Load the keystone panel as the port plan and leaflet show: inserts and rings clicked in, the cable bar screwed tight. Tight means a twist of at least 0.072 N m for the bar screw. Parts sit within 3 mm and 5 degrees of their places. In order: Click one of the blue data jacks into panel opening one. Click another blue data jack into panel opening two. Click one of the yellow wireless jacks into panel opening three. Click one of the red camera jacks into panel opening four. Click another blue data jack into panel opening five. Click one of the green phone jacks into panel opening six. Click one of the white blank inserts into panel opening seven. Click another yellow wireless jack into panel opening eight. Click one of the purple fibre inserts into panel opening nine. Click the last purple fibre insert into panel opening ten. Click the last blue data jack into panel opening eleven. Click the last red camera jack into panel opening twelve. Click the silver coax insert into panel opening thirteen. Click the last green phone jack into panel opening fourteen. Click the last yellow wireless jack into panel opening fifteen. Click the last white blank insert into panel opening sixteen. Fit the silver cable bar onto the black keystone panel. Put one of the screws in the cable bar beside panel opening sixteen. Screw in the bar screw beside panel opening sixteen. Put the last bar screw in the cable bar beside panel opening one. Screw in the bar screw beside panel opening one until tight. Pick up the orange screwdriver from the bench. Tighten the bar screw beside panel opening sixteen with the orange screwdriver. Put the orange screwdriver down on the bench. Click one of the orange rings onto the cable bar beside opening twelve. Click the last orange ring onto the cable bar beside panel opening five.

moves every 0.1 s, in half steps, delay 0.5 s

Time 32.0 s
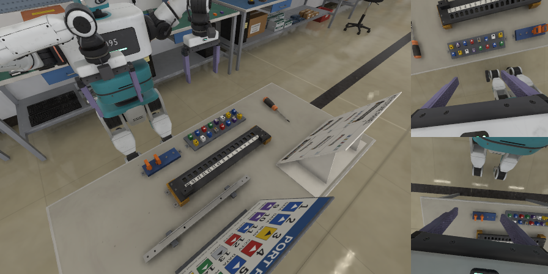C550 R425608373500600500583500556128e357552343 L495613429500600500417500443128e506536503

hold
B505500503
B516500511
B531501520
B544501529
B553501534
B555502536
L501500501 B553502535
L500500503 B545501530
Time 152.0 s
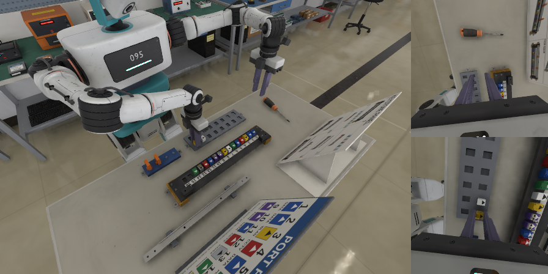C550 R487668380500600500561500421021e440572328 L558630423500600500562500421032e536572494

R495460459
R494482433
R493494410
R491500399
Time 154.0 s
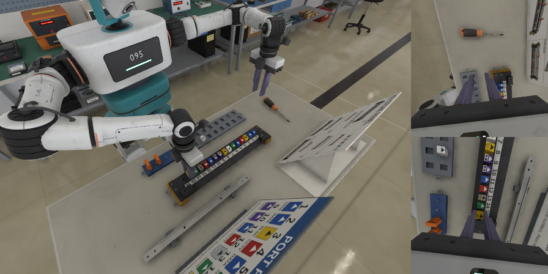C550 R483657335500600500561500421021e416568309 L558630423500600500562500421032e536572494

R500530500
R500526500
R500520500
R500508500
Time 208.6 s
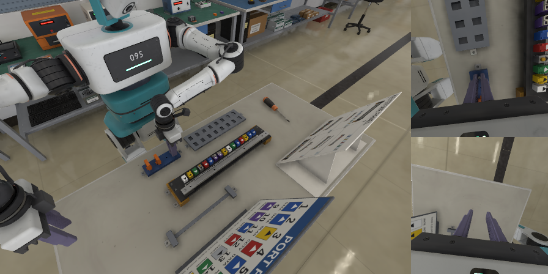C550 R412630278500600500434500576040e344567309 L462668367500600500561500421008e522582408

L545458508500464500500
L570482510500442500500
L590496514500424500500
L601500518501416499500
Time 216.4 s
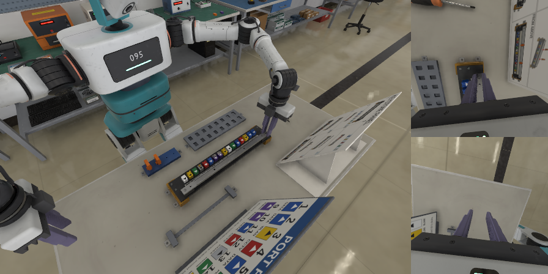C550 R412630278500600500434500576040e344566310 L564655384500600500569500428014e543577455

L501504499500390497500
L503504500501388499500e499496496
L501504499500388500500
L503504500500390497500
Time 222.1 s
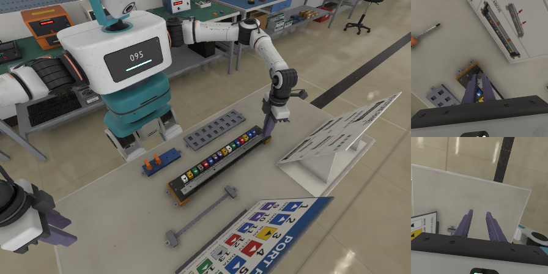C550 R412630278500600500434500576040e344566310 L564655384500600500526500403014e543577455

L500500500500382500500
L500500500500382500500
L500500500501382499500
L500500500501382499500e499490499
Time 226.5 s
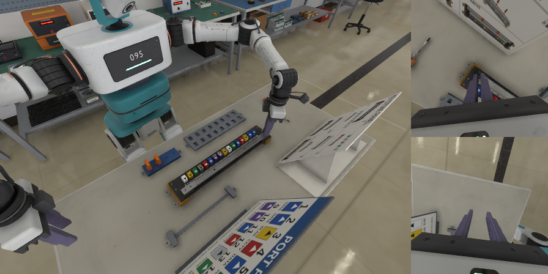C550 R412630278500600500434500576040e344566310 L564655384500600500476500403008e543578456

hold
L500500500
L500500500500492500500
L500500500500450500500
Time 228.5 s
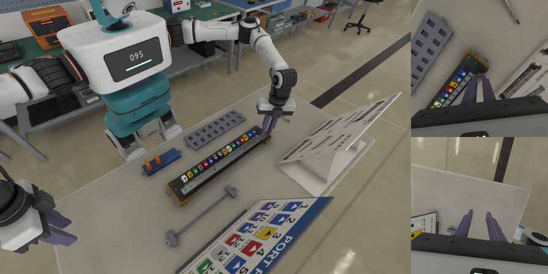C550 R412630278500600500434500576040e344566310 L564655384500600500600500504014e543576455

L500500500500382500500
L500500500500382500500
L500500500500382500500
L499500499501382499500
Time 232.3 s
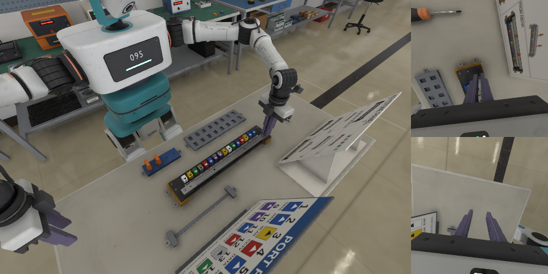C550 R412630278500600500434500576040e344566310 L564655385500600500551500414008e543577456

L497500500500568500506
L497500500500524500500
L500500500
L501500501500492500500
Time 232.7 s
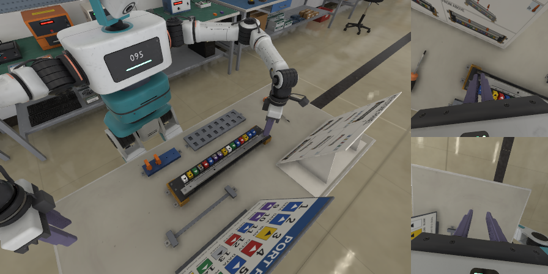C550 R412630278500600500434500576040e344566310 L564655384500600500455500411008e543577456

L500500500500450500500
L500500500500404500500
L500500500500384500500
L501500501500382500500
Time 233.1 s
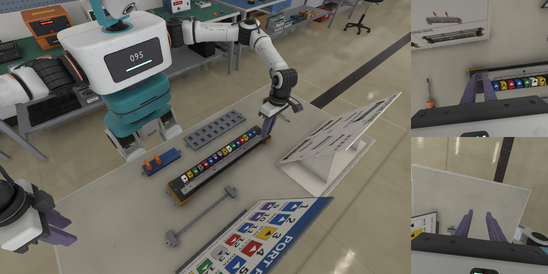C550 R412630278500600500434500576040e344567310 L564655384500600500422500437018e543578455

L501500499499382499500e500492503
L501500499500382500500
L501500499500382500500
L500502500500382500500
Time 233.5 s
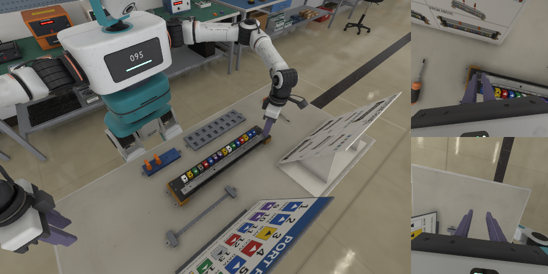C550 R412630278500600500434500576040e344567310 L564655384499600500460500408013e543578455

L500500500500382500500
L500500500500382500500
L500500500500382500500e499488501
L500500500500382497500
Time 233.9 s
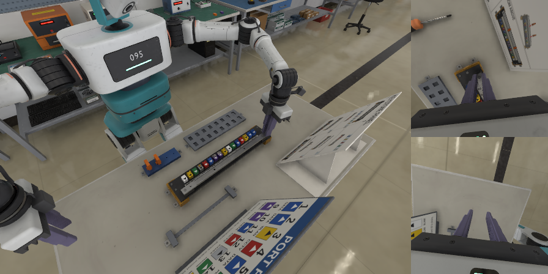C550 R412630278500600500434500576040e344566310 L564655384500600500547500412014e543577456

L499500501501382499500
L500500500500382500500
L500500500500382500500
L500500500499382499500
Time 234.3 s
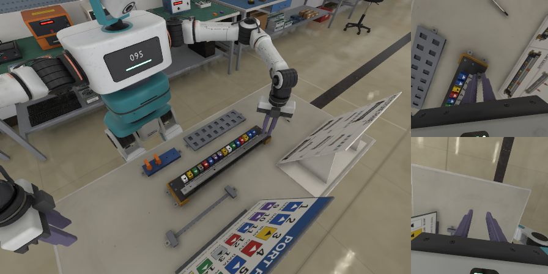C550 R412630278500600500434500576040e344566310 L564655384500600500598500482014e543577455

L500500500499382499500
L500500500500382500500
L500500500500382500500e501492492
L500500500501384499500
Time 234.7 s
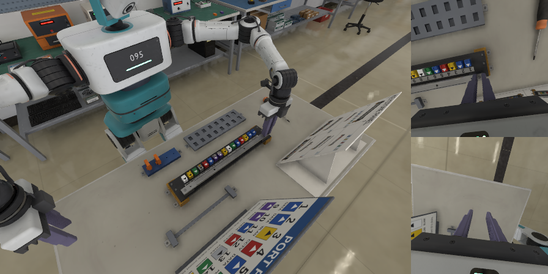C550 R412630278500600500434500576040e344566310 L564655384500600501575499566014e543575455

L500500500500384500500
L499502501500382500500
L500500500500382500500
L500500500500390500486
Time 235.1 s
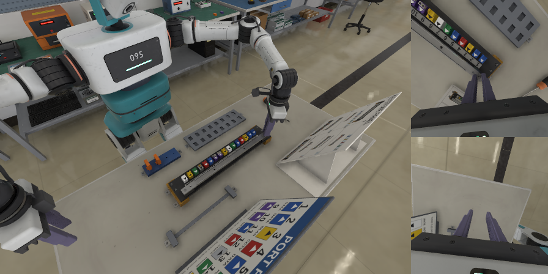C550 R412630278500600500434500576040e344566310 L564655384500600501495499600014e543575455

L500500500500432500500e499490499
L500500500500476500500
hold
hold
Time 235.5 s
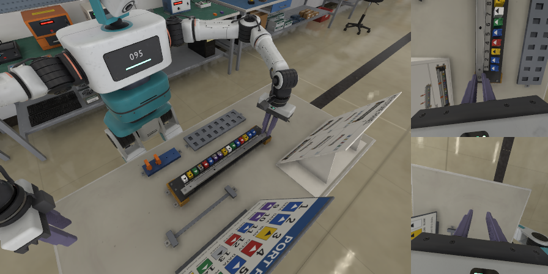C550 R412630278500600500434500576040e344566310 L564655384500600501419499559014e543574455

hold
L500500500500508500500
L500500500500544500500
L500500500500584500500
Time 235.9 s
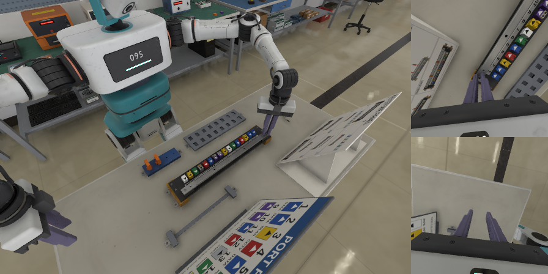C550 R412630278500600500434500576040e344566310 L564655384499600501402499520008e543573454

L500500500500602500500
L500500500500606500500
L500500500500606500500
L500500500500604500500
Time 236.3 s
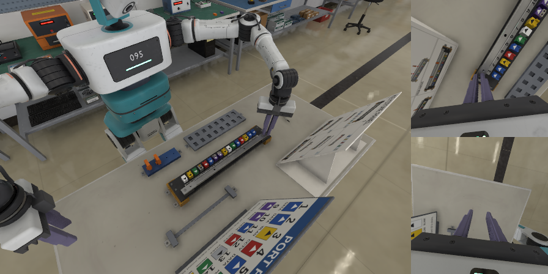C550 R412630278500600500434500576040e344566310 L564655384499600501404499527008e543573454

L500500500500604500500
L500500500500606500500
L500500500500606500500e500496500
L500500500500606500500
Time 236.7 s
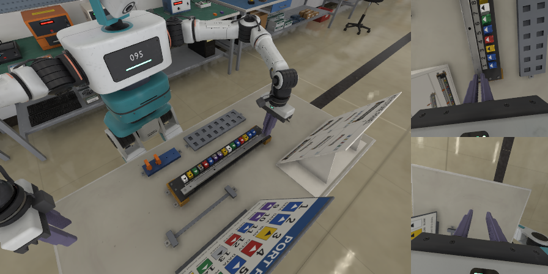C550 R412630278500600500434500576040e344566310 L564655384500600501441499581008e543574455

L500500500500606500500
L500500500500604500500
L500500500501604501500
L500500500501606501500
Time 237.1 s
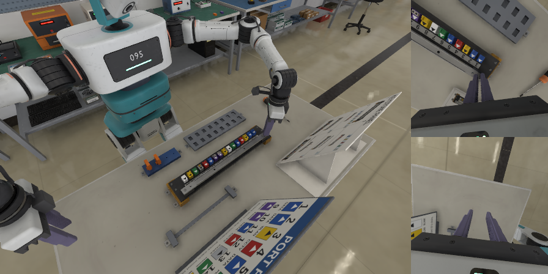C550 R412630278500600500434500576040e344566310 L564655384500600501527499596008e543576455

L500500500500606500500
L500500500500604500500
L500500500500604500500e500496500
L500500500500606500500
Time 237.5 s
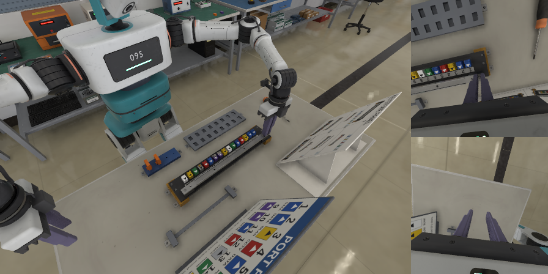C550 R412630278500600500434500576040e344566310 L564655384501600500588499548008e543576456

L499500499500608500500
L499500499501610501500
L500500500501608501500
L500500500500604503500
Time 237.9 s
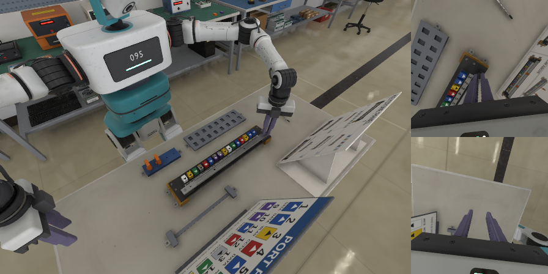C550 R412630278500600500434500576040e344566310 L564655384501600500595499470008e543577456

L500500500499600501500
L500500500500596500500
L499500499500592500500e499494499
L500500500500586500500
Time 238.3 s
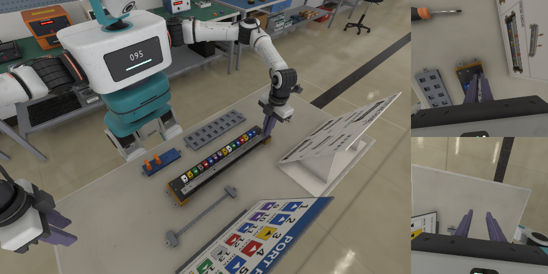C550 R412630278500600500434500576040e344566310 L564655384500600500543500410008e543577456

L501500499500580500500
L501500499500570500500
L499500499500544500500
hold
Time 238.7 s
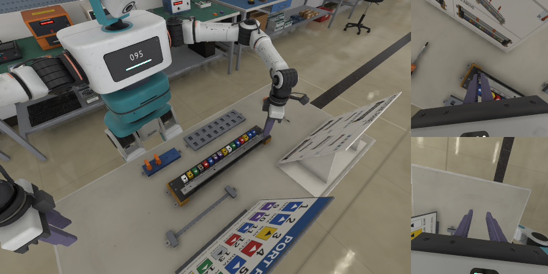C550 R412630278500600500434500576040e344566310 L564655384499600500478500402008e543578456

hold
hold
L500500500500500500510
L500500500500500500506
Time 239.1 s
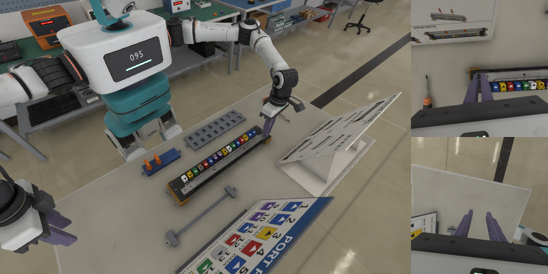C550 R412630278500600500434500576040e344566310 L564655384499600500424500435008e543578455

hold
hold
hold
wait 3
L497482503
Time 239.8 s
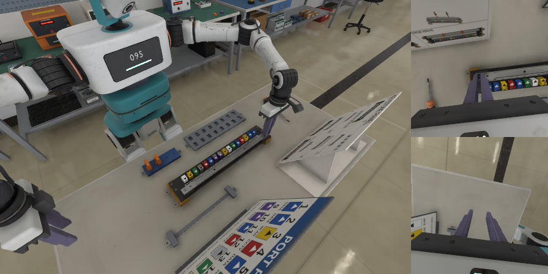C550 R412630278500600500434500576040e344566310 L564655384500600501422500437009e543578455

L491464508500500500526
L476454524
L461452540
L447452555
L439456564
L435458568
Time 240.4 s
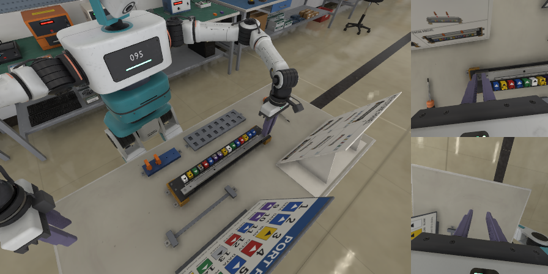C550 R412630278500600500434500576040e344566310 L564654384499600501422500437014e543577456

L434458567e487484570
L437460564
L441462560
L453472547
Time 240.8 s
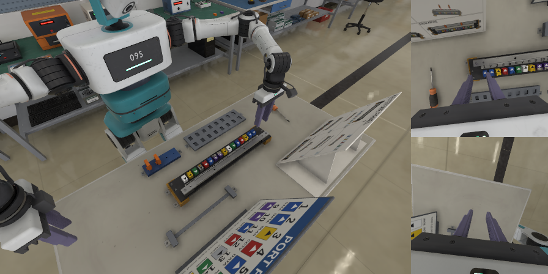C550 R412630278500600500434500576040e344566310 L557645391500600500422500437040e543573466

L468482531
L484490515
hold
hold
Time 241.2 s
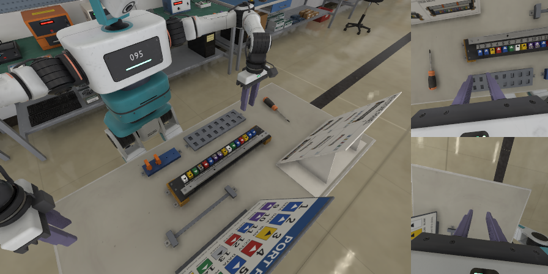C550 R412630278500600500434500576040e344566310 L543635405501600500422500437040e540570482

hold
B496500504
B484500516
L500500503 B470499530
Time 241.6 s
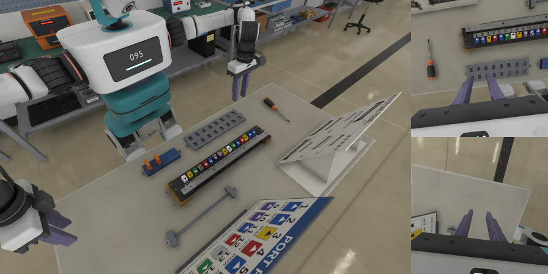C550 R412630278500600500434500576040e344566310 L534630414500600500422500437040e538570489

R500496506 L498498507 B464499536
B469499530
B484500516
R500504494 L502502493
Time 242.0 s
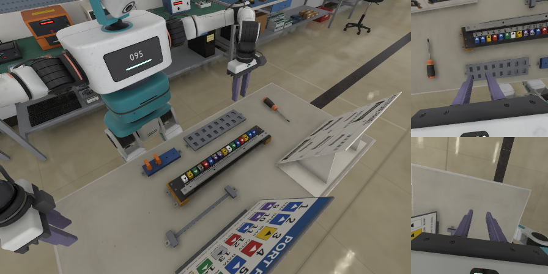C550 R412630278500600500434500575040e344566310 L534630415499600501423500437040e537570489

L503502495
hold
hold
hold
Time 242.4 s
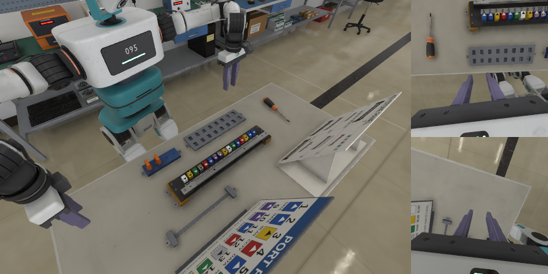C550 R416629288500600500428500569040e345566313 L526630434500600500428500430040e521570510

hold
R488500487 L511504504496486498518
R477500475 L524508509492468497500
R476500470 L535514515488450495500
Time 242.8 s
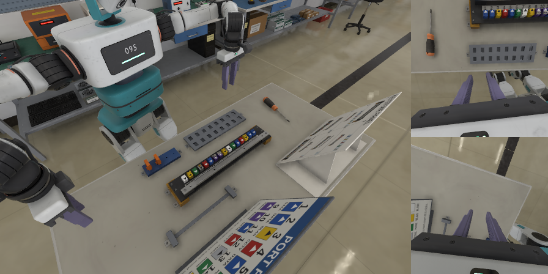C550 R417630289500600500427500568040e345566313 L524630436499600500429500429040e520570511

R479500473 L544518517483438496500
R487500485 L551520519480430499500
L555520520479426500500
R499500499 L555520520477426501500
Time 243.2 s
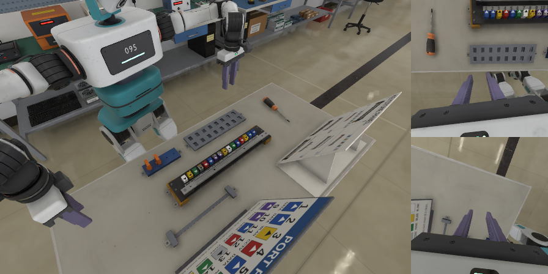C550 R416630288500600500427500568040e345566313 L525630437500600500430500428040e520571512

L555520520474428504500
R500500500 L554520519473428505500
L553520520473428508500
L554520522472430511500
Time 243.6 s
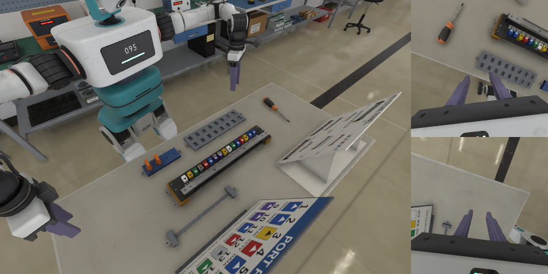C550 R412630282500600500427500568040e343568313 L533633440504599490464492407058e515575521

L554520522471432515500
L554518519469432517500
L554518519468432518500
L553518520468434521500
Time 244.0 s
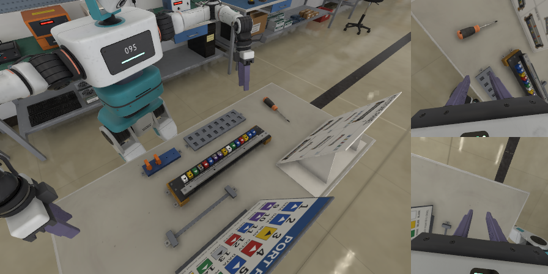C550 R411630282500600500427500568040e343568313 L545638444511597476519475405058e507578530

L554518522466436522500
L554518522463438525500
L554518522463440527500
L554518522463440530500
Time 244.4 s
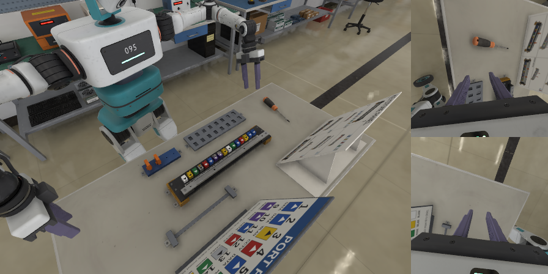C550 R411630282500600500427500568040e343568313 L559643449519591462572461442058e502580536

L551522519463444530500
L542532511470456524500
L532544503479470519500
L523544496490484509500
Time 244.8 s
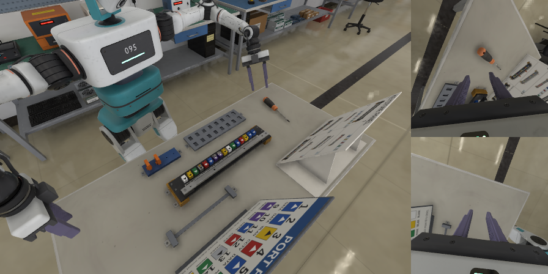C550 R411630282500600500427500568040e343568313 L570647454525583450595468494058e499580538

L510538494
L502522496
L501506499499500499500
hold
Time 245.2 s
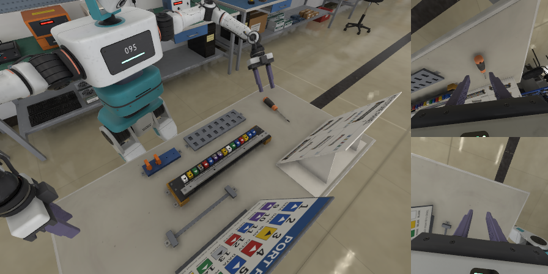C550 R411630282500600500427500568040e343568313 L581652458530574440592494539058e500580537

hold
hold
hold
hold
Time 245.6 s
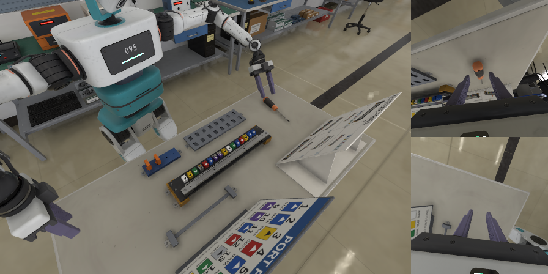C550 R411630282500600500427500568040e343568313 L584660457531573439589500545058e504581534

L500498497
hold
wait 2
L502514493
L505528485500498500500
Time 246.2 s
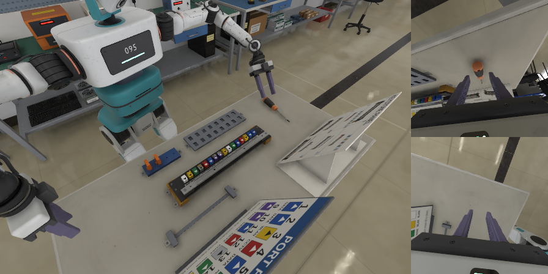C550 R411630282500600500427500568040e343568313 L584660457532572438589500545058e504581534

L510538481
L511540479
L508532482
L507520486500498500460
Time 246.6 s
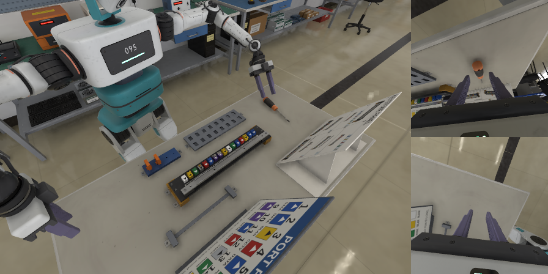C550 R411630282500600500427500568040e343568313 L584660457532572438589500545058e504581534

L503510495501498501460
L501502499500500500460
hold
L500500500500500500500
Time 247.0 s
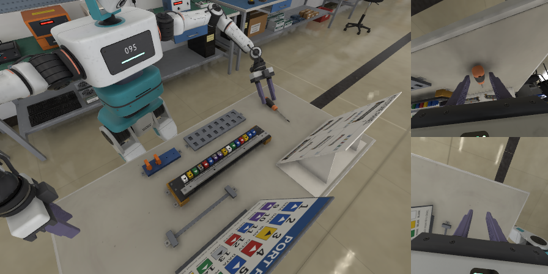C550 R411630282500600500427500568040e343568313 L586668452532572439589500546058e508583529

L500500500500500500461
hold
hold
L500498500
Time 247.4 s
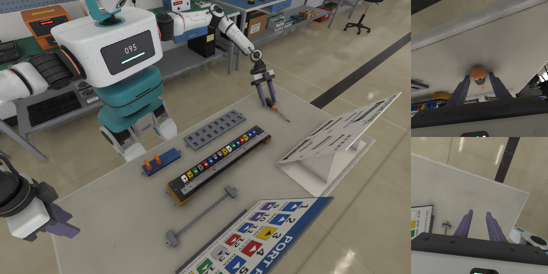C550 R411630282500600500427500568040e343568313 L587670451532572439589500546058e510584527

L500482500
L500462500
L501436499
L498418494502502496500
L492418475510510484500
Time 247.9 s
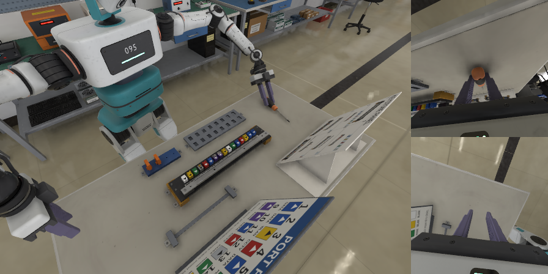C550 R411630282500600500427500568040e343568313 L587670451532572439589500546033e510584527

L487426455520518469500
L485438441530524458500
L481448434537528451500
L479450428543532452500
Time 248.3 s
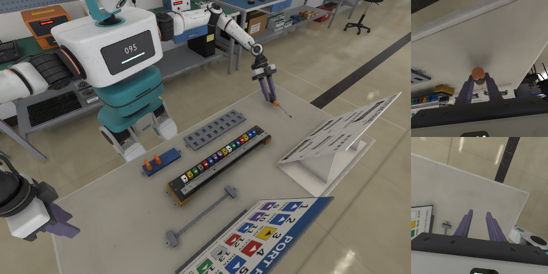C550 R411630282500600500427500568040e343568313 L587660451532572439589499546033e508582530

L479448422550534451500
Re500502500 L479446422555534454500e552482432
L476444422558534457500e556474416
L476444422562534464500e556462397
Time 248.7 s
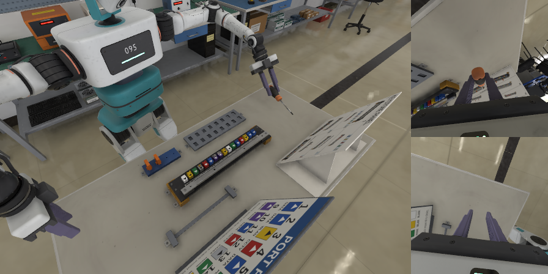C550 R411630282500600500427500568040e343568313 L584645441542573447590469530033e506580532

L475446423564534470500
L475446423567534476500
L472448423569534482500
L471446425572534487500
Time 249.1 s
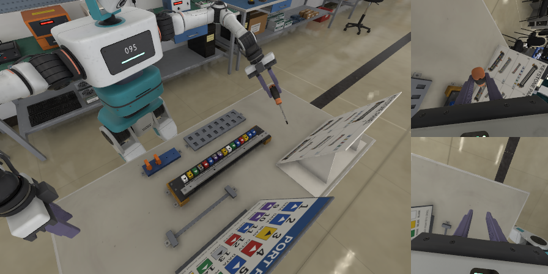C550 R411630282500600500427500568040e343568313 L579633424557573464575435488033e514578522

L469446423571534493500
L470450427565532498500
L473456433559530504500
L480474451544524504500
